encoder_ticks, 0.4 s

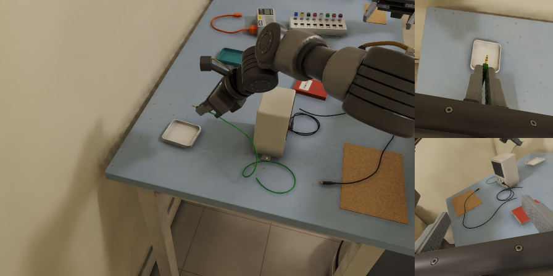R joints -29 77 33 128 -30 40 -101, 386 -304 1025, 26 95 -19, 95 -28 -13, 110. L joints 112 18 -124 77 -45 -6 -32, 764 183 968, 64 -7 -77, -8 -100 2, 7. Torso joints 645. Base. Camera 497 786 1559, 27 -63 -73, -93 -38 -2
1721,2921,2421,3504,1703,2502,894,110,3325,2257,640,2926,1538,1977,1680,7,645,0,0,2048

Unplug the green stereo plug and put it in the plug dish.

1722,2920,2424,3505,1701,2503,896,110,3196,2175,642,2688,1627,2014,1537,0,644,0,0,2048
